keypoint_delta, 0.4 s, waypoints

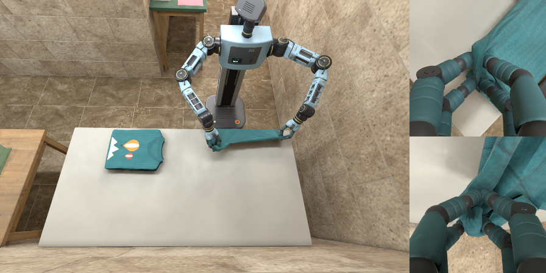R 105 1122 431, 33 82 -47, 82 0 57, 0, tips 19 0 130, 19 7 133, -19 4 132, -19 -14 132. L 564 1146 515, -40 82 -41, -71 0 71, 0, tips 19 5 132, 19 -9 132, -19 -8 133, -19 8 133. Base. Camera 1226, 3 91 40, 100 -3 0

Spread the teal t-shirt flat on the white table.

R500500499500500501500500501t500536466i500450439m500451438r500552444 L500500500t500459463i500552439m500551438r500449438 B591496500
